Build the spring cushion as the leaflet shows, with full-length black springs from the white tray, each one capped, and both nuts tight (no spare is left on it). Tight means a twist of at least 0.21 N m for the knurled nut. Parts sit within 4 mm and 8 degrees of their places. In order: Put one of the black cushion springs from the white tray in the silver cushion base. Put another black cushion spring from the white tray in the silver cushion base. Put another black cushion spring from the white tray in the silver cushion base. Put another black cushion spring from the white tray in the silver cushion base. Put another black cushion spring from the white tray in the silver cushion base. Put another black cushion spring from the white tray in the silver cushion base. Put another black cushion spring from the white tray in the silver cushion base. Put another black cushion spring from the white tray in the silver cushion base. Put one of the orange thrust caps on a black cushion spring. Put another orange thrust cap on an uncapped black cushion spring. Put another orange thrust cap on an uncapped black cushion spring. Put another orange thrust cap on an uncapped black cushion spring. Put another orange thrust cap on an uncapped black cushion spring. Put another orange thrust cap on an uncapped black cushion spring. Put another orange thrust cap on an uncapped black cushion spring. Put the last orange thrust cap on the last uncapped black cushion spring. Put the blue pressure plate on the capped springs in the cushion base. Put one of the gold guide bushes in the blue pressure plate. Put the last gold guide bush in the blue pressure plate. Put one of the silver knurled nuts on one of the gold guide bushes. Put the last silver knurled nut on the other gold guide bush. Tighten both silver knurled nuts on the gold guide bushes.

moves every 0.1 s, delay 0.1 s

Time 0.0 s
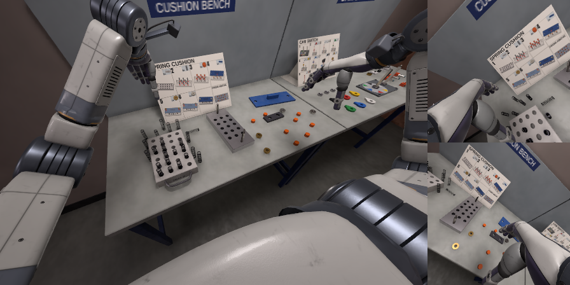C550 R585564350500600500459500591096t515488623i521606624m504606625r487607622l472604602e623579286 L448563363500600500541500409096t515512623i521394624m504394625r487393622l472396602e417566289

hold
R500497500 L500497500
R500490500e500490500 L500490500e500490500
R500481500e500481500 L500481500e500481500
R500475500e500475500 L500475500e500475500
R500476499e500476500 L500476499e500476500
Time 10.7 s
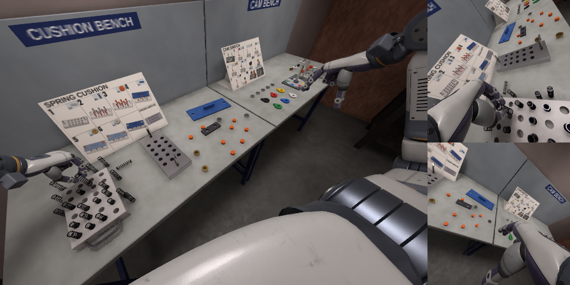C550 R585564350500600500459500591096t515488623i523606624m506606625r490541566l479539560e623579286 L388610309503600496474497403008t514466625i524443626m506441624r491459558l479460552e368588215

L533505553497502498500
L533507553497503498500t503487496m500504498l500499499
L533508554497502499500t503486495i498509497m500505498r500499499l500499499
L533509554497502499500t503485495
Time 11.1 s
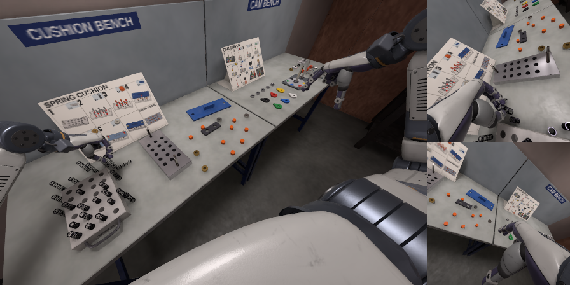C550 R585564350500600500459500591096t515488623i523606624m506606625r490541566l479539560e623579286 L401612329505599491471493405008t514465624i524443626m506441624r490459557l478459551e375592240

L533508554497502499500r500499499
L532509553497503498500m500506498r500499499
L532509553498502498500i498510496
L531510553498502498500
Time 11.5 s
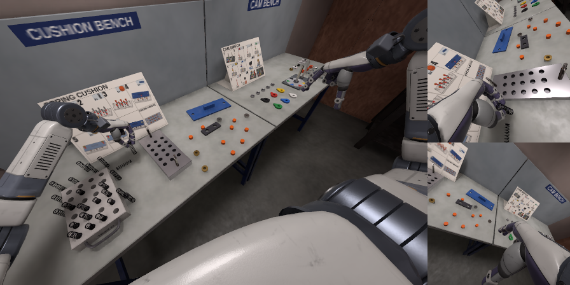C550 R585564350500600500459500591096t515488623i523606624m506606625r490541566l479539560e623579286 L413615349507599486468489406008t515465624i524442626m506441625r490458556l478458551e388590260

L531510553498502498500
L530511550498502499500
L527512544498502499500
L520512534
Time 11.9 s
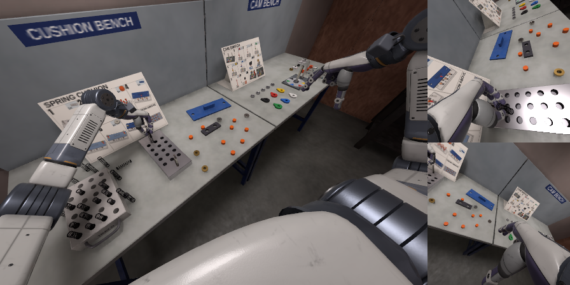C550 R585564350500600500459500591096t515488623i523606624m506606625r490541566l479539560e623579285 L425619368509598481465486408008t515465624i525443626m506441625r490457556l478458551e404583278

L512513522499500499500
L505511511
hold
Lt503490497i498508498m500504498
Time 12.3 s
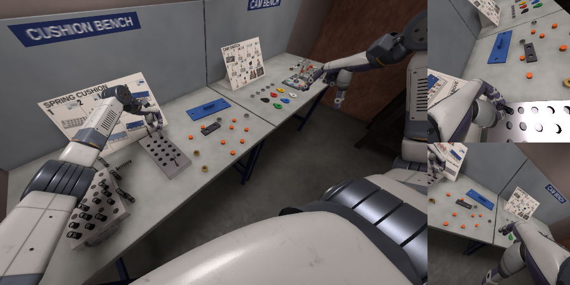C550 R585564350500600500459500591096t515488623i523606624m506606625r490541566l479539560e623579285 L430623376510597479464484408008t515465624i525443626m506441625r490457556l478458551e412580283

hold
hold
hold
hold
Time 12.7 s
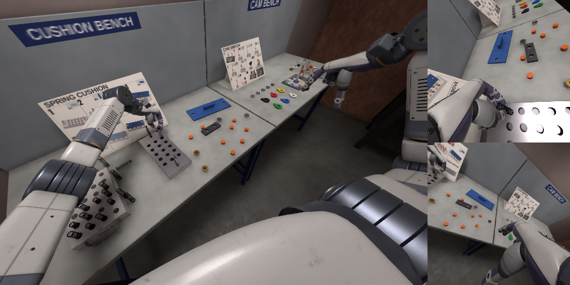C550 R585564350500600500459500591096t515488623i523606624m506606625r490541566l479539560e623579286 L430623376510598480464485408008t516465624i525443626m507442625r490457556l478458551e412580283

hold
L499501501
L499503502
L499503503
L499503504
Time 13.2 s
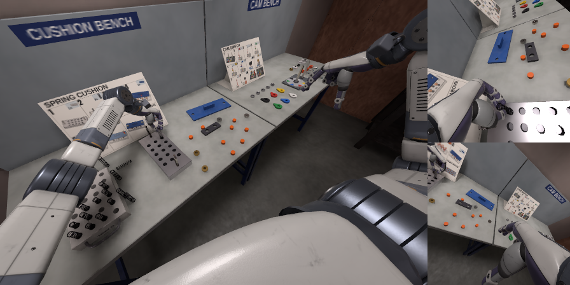C550 R585564350500600500459500591096t515488623i523606624m506606625r490541566l479539560e623579286 L430624377510597480464485408008t516465624i525443626m507442625r490457556l478458551e413579284

L498503504
L498503504
L498503504
L498503505
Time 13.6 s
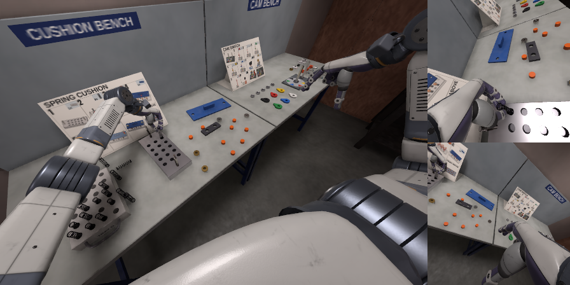C550 R585564350500600500459500591096t515488623i523606624m506606625r490541566l479539560e623579286 L429626378510597480464485408008t516465624i525443626m507442625r490457556l478458551e415578285

L499503503501501501500
L500504500502501501500
L501504497504500502500
L501505496505500502500
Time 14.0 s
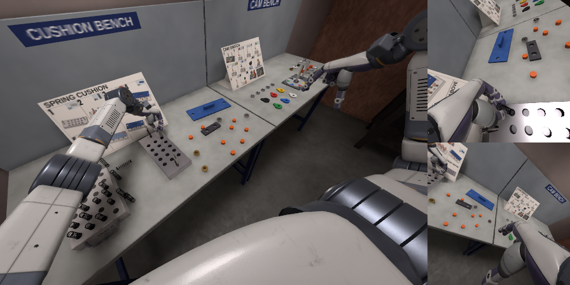C550 R585564350500600500459500591096t515488623i523606624m506606625r490541566l479539560e623579286 L429627379508598482464486408008t516465624i525443626m507442625r490457556l478458551e414579285

L502505495506500503500
L503505494506500503500
L503505494506500503500t502488496i497509496
L503506495507501503500t502487496i497510496m499504498e486514486
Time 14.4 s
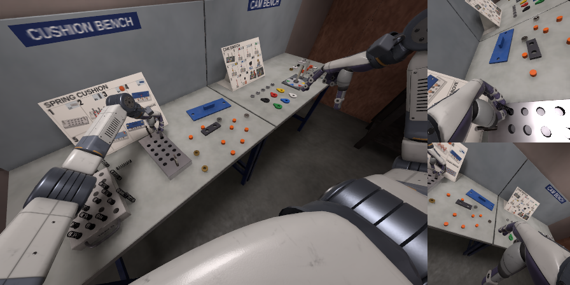C550 R585564350500600500459500591096t515488623i523606624m506606625r490541566l479539560e623579286 L430628377505599490464492407008t516465624i525443626m507442625r490457556l478458551e409586280

L502505495507501503500
L502505495507501503500
L502504496506500502500t503486496
L501504498
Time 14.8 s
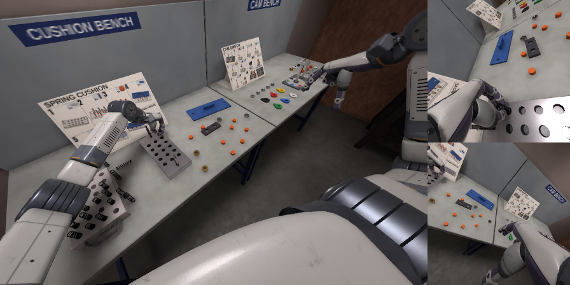C550 R585564350500600500459500591096t515488623i523606624m506606625r490541566l479539560e623579286 L430630376501600499463499407008t515465624i524443626m506442624r490457556l478458551e405591275

L501504500
hold
L500502500t503485495i498511496m500504498
L500500500
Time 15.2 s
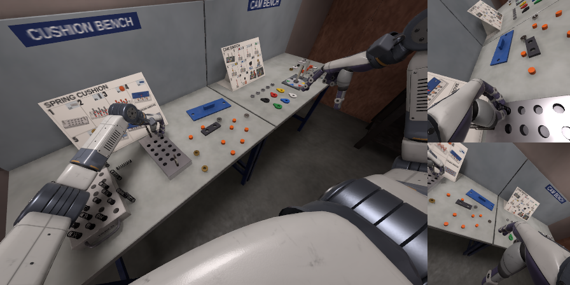C550 R585564350500600500459500591096t515488623i523606624m506606625r490541566l479539560e623579286 L430631376500600500463500407008t515465624i524443626m506442624r490457556l478458551e405591274

hold
hold
hold
hold
hold
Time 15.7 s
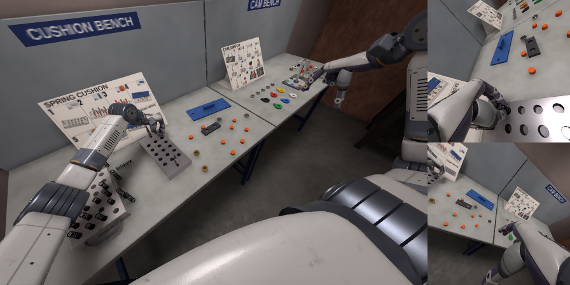C550 R585564350500600500459500591096t515488623i523606624m506606625r490541566l479539560e623579286 L431630376500600500463500407007t515465624i525443626m506442624r490457556l478458551e405591274

Lt501493498i498506498m500502499
L500499500t500499500i500501500m500501500
Lt500502500i500498500m500498500
Lt500504500i500496500m500496500
Lt500508499i500489499m500491500r500501502l500501501
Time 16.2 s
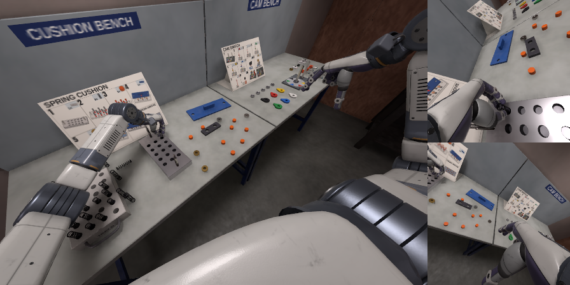C550 R585564350500600500459500591096t515488623i523606624m506606625r490541566l479539560e623579286 L431630376501600500463500407012t515468625i525440626m506440624r490457556l478458551e405591274

Li499491499m500491501r500502506l501503503
Lt500504500i499495500m500496501r500501504l500501504
L499499500r500501503l500501503
L497488496500501500500t500499500r500501505l501501505
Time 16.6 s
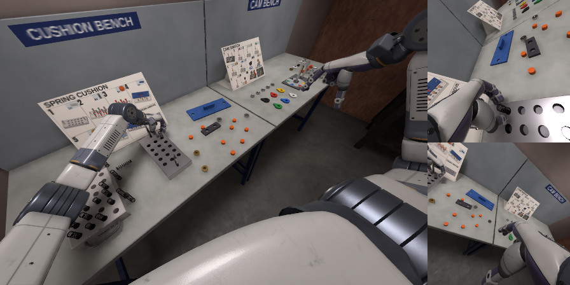C550 R585564350500600500459500591096t515488623i523606624m506606625r490541566l479539560e623579286 L430630376501600500463500407026t515474624i524432626m506433625r490459560l478460554e404591274

L495474491500503500500t500499500i500501500
L488470477500506500500m501500500r500500504l501500504
L480477463500510500500
L473488452500512500500
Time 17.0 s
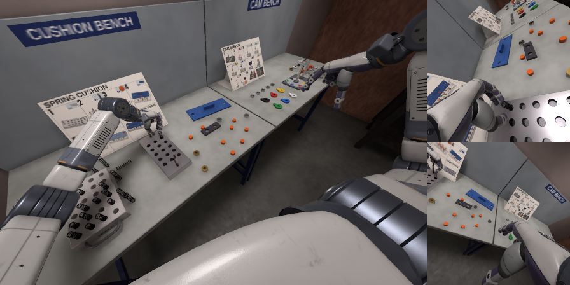C550 R585564350500600500459500591096t515488623i523606624m506606625r490541566l479539560e623579285 L426621368500600500457500410025t515473624i524433626m506433625r490460566l479461559e397590269

L471493448499514500500
L472497447499514500500
L473499447499515500500
L473501447499514500500
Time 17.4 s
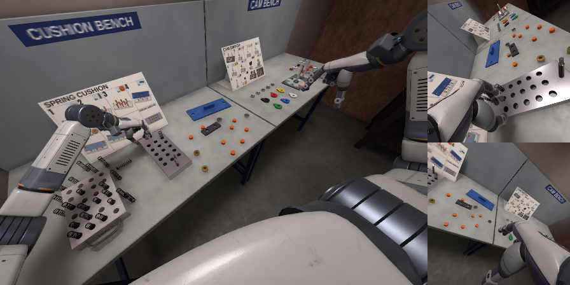C550 R585564350500600500459500591096t515488623i523606624m506606625r490541566l479539560e623579286 L416619349499600501442500419025t515473624i524433626m507433625r490460566l479461560e384593254

L472502448499514499500
L471502448499514499500
L471502447499514499500
L472503447499514500500
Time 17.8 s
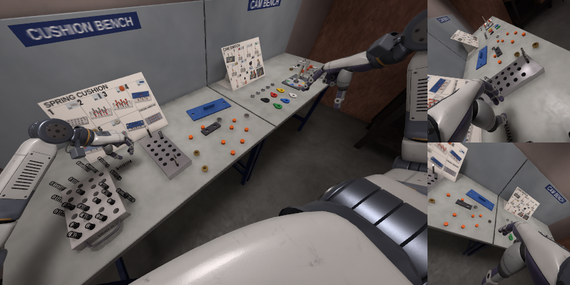C550 R585564350500600500459500591096t515488623i523606624m506606625r490541566l479539560e623579286 L405619329500600500428500431025t515473624i524433626m507433625r490460566l479461560e376594237

L472504448499514500500
L475504454499513499500
L478504460499511499500e488490465
L485505470500508499500
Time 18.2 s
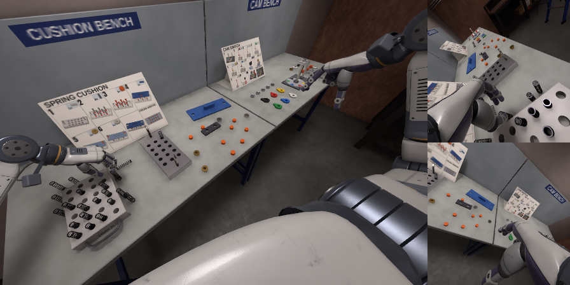C550 R585564350500600500459500591096t515488623i523606624m506606625r490541566l479539560e623579286 L396621312500600500417500444025t515473624i524433626m507433625r490460566l479461560e370591222

L489506480500505500500
L495505490
L498502497499501500500
hold
